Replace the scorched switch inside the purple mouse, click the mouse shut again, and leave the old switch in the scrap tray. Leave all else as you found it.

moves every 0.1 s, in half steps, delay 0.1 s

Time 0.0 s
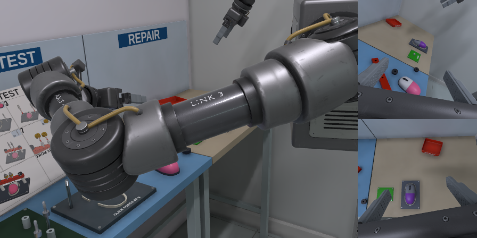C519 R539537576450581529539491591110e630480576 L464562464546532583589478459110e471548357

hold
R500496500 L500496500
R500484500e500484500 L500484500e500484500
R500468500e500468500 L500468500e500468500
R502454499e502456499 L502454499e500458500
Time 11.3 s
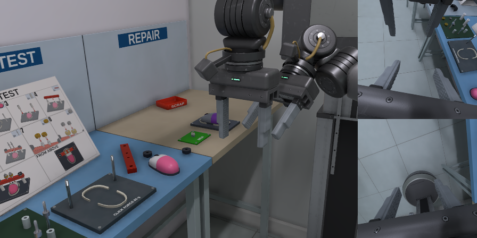C519 R525561392500600500424500565067e495470438 L537563408439567458443500582067e618552376

B500500449
B500500444
B500500439
R500500503 L500500503 B500500434
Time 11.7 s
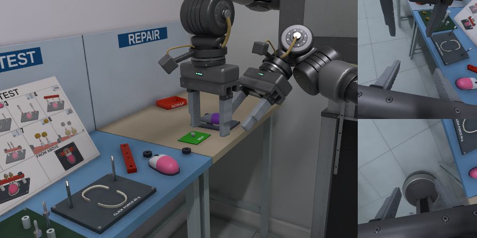C519 R512561409500600500435500576067e489470458 L526563423433567468457500590067e602552378

B500500432
B500500427
B500500425
B500500423
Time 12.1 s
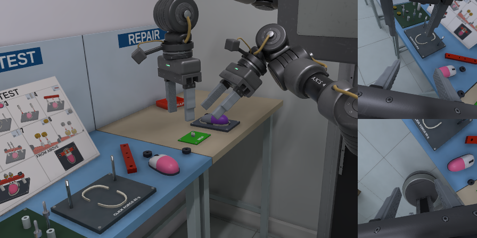C519 R498561435500600500453500588067e487470487 L515563445428567484478500598067e580552385

R501498502 B500500420
B500500418
B500500416
L500498503 B500500418
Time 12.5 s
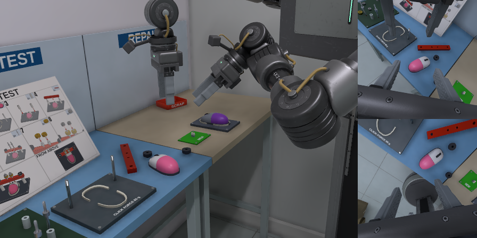C519 R490561467500600500476500597067e492470521 L509563473426567502503500600067e557552399

B500500417
B500500419
L502500499 B500500420
B500500420
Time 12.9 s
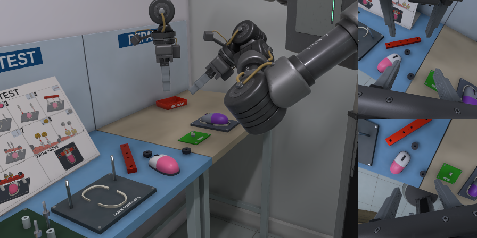C519 R490561501500600500501500600067e506470552 L510563502429567520527500596067e538552418

B500500422
B500500427
B500500429
B500500433
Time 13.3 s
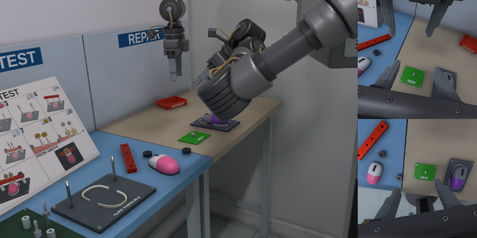C519 R498561532500600500525500597067e525470578 L518563528435567536549500587067e525552440

B500500439
B500500442
B500500447
B500500453
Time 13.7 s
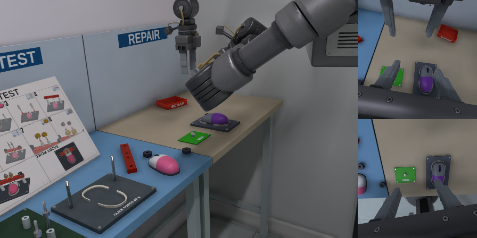C519 R509561554500600500542500591067e545470595 L528563547443567548565500576067e519552460

R499500498 L500500497 B500500460
B500500465
B500500471
R500500497 B500500478
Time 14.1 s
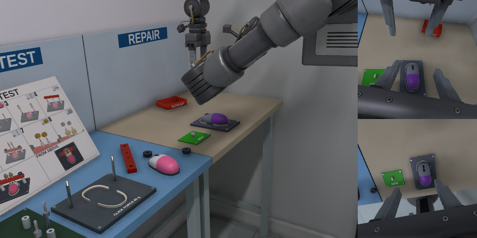C519 R519561567500600500553500585067e560470604 L536563558450567554573500568067e516552473

B500500485
R497500497 L497500497 B500500491
hold
L499500498
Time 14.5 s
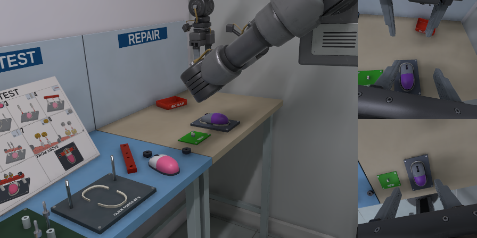C519 R522561571500600500557500582067e567470607 L539563561452567556576500565067e516552478

hold
hold
hold
R503520497 L497518500500496500500
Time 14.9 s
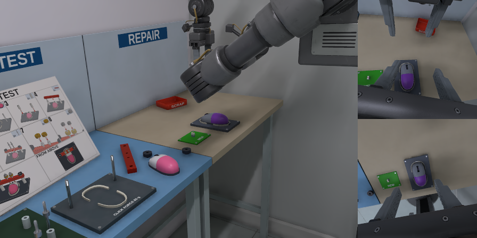C519 R522561571500600500557500582067e567470607 L539563561452567556576500565067e516552478

R506540495 L493540501501492502500
R509562492 L491556502501490502500
R510572494 L490564504501488502500
R512580492 L490570504500486500500
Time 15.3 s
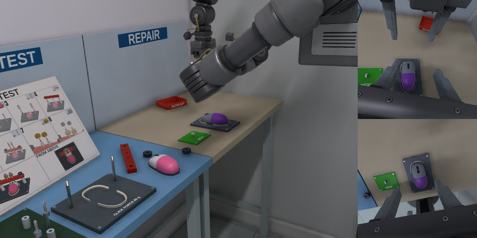C519 R523571570500600500556500583067e565476607 L538572561448566554572500569067e515552478

R512578492 L490568504501486502500
R513578491 L491570502501486502500
R512578489 L491570502501486502500
R512580489e491554492 L491570502500488500500
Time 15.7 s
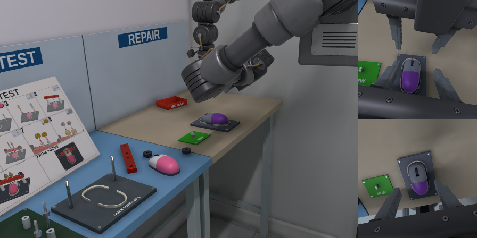C519 R526588568500600500557500583067e563488607 L535587562441565548564501577067e516552479

R512576492e492550491 L491566502500488500500
R510570494e496550493 L493564501503488500500
R506564495e495548491 L493560501503492500500
R503554497 L494552502500496500500
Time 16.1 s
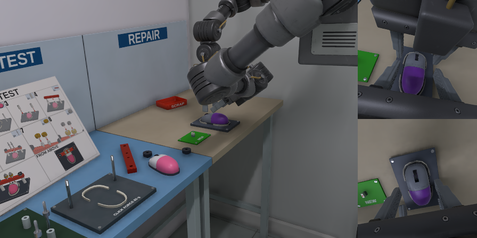C519 R528603567500600500556500583067e561499606 L533601563437564544557500582067e520555480

R503544497 L496542501
R499526498 L497524503
R500518500 L502518499
L502508499
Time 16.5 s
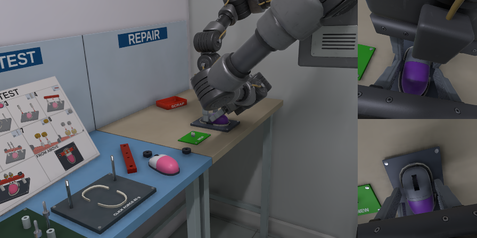C519 R528612566500600500556500583067e561506604 L533610563437564543556500583067e523559480

hold
L500500500
R500500500
R502500499500500500460 L500500500500500500460
R502498499500498500460 L501498502500500500460
R503498500500498500460 L503498500500500500460
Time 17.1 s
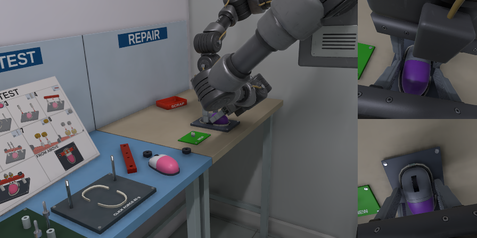C519 R528612566500600500556500583067e561507604 L533610563437564543556500583067e523559480

R503498500500500500460 L502498499500500500460
R502498499500500500490 L501498502500500500460
R502498499499500498490 L501498502500500500490
R502498499499500498490 L501498502502500499490
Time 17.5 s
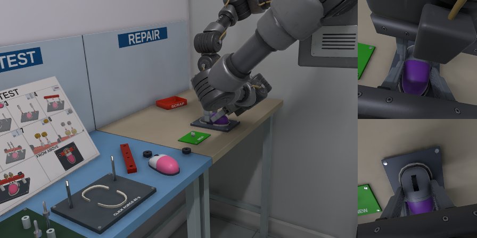C519 R528612566500600500556500583052e561507604 L533610563436564543556500583052e523559480

L501498502502500499490
R502498499500500500500
hold
hold
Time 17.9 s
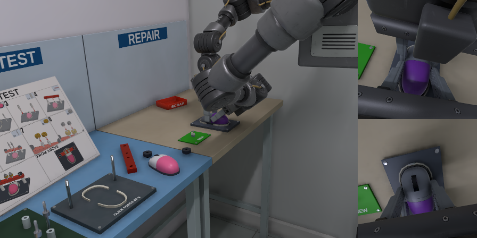C519 R528612566500600500556500583052e561507604 L533610563437565543556500583052e523559480

R502504499
R502510499
R502516499
R502522499
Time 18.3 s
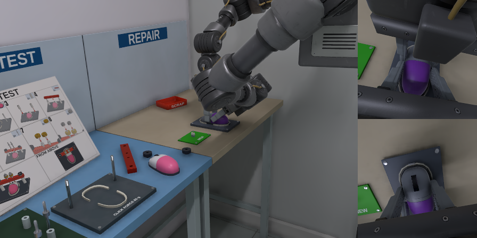C519 R528612566500600500556500583052e561507604 L533610563437564543556500583052e523559480

L503494500
L503488500
L503482500
L503478500
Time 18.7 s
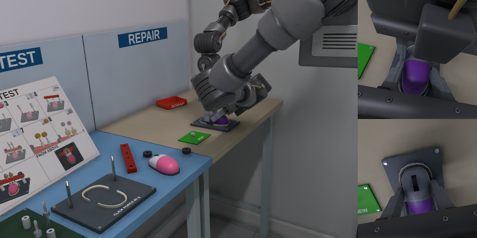C519 R528612566500600500556500583052e561507604 L533610563437565543556500583052e523559479

L500488500
hold
hold
hold
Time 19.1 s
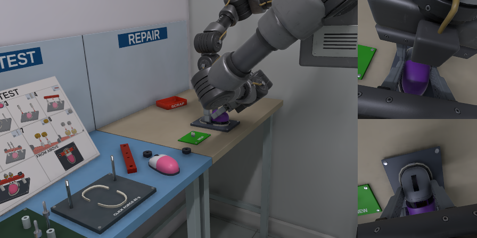C519 R528612566500600500556500583052e561507604 L533607563437564543556500583052e522558480

hold
hold
L497502503
hold
L496502501
L496502501
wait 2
R502518499 L500482497
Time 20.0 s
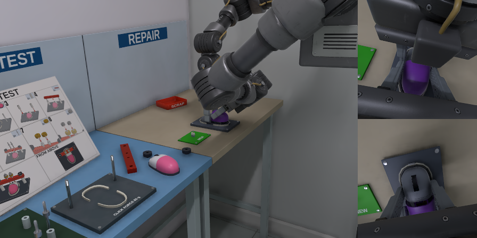C519 R528612566500600500556500583052e561507604 L533607563437564543556500583052e522559480

R502514499 L504464489e487476506
R502510499 L498464467e472468495
R502506499 L491478441
R502504499 L482494418498500501500
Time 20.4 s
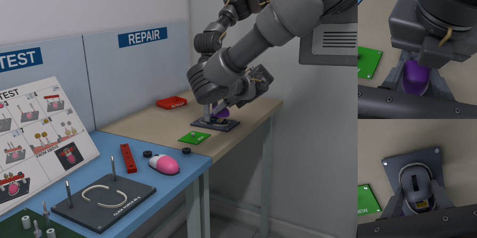C519 R528612566500600500556500583052e561507604 L533601558437564543556499583052e519555480

L478504408
L478512405
L480518414
L487528440e475484474
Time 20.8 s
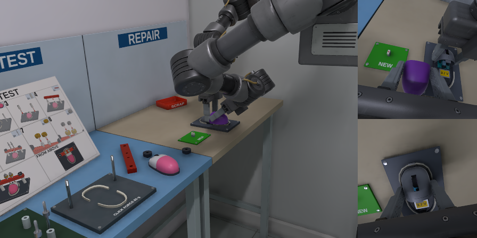C519 R528612566500600500556500583052e561507604 L529602539437564543556500583052e507546473

L492538470
L498544489
L500540497
L502530499
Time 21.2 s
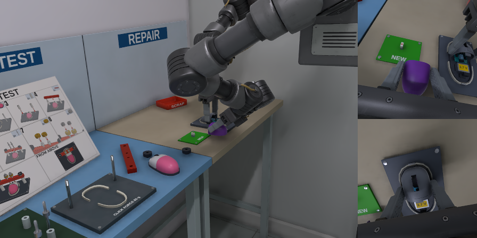C519 R528612566500600500556500583052e561507604 L528610533436564543556500583052e505545469

L500520500
hold
L500502500
hold
hold
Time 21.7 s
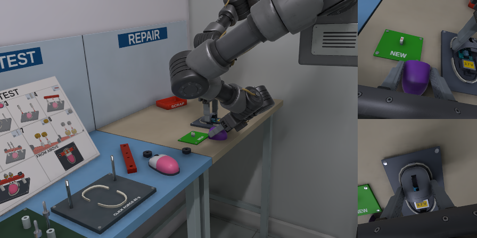C519 R528612566500600500556500583052e561507604 L528613533436564543556500583052e506546470

L500500500500500500512
hold
hold
hold
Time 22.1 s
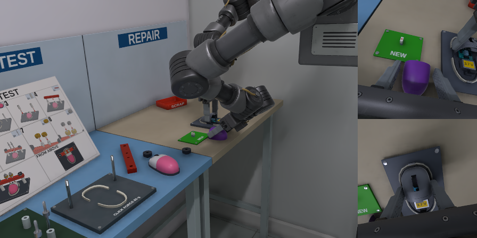C519 R528612566500600500556500583052e561507604 L528613533436564543556500583064e506546470

L500488500
L500466500
L500448506
L503440516
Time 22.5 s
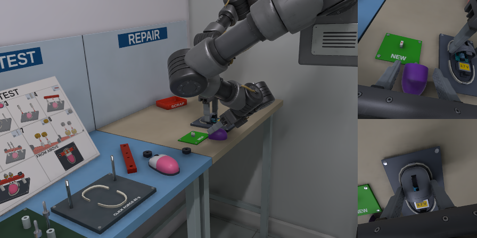C519 R528612566500600500556500583052e561507604 L528609533437564543556500583064e505545469

L507454542501500502500
L513482573
L517504596503500503500
L518510603
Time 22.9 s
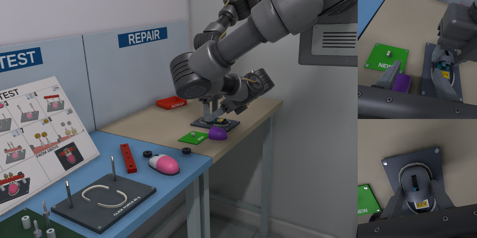C519 R528612566500600500556500583052e561507604 L530601545436564543556500583064e507547471

L516510592503500503500
L515508569
L508504543
L503502519
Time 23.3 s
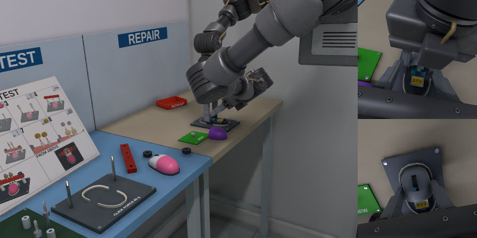C519 R528612566500600500556500583052e561507604 L533603562435562543556500583064e519554480

hold
hold
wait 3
L503500500
hold
